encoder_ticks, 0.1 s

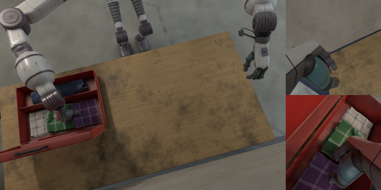R joints 142 63 -113 81 93 -85 110, 796 -520 836, 3 51 -86, -5 -86 -52, 25, tips 21 35 153, 30 81 155, 6 80 154. L joints 134 63 -88 86 81 -55 29, 907 424 993, 14 -14 -98, -99 1 -14, 22, tips 22 -37 153, 30 -80 154, 6 -79 154. Torso joints 276. Base. Camera 1165 -187 2020, -29 6 -96, 30 95 -4
3665,2762,765,2970,3104,1085,3299,25,21,35,153,30,81,155,6,80,154,3576,2760,1045,3027,2965,1422,2373,22,22,-37,153,30,-80,154,6,-79,154,276,0,0,2048

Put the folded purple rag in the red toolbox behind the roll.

3665,2764,766,2970,3103,1085,3297,25,21,35,153,30,81,154,6,80,154,3576,2760,1045,3027,2965,1422,2373,22,22,-36,153,30,-79,154,6,-80,154,276,0,0,2048
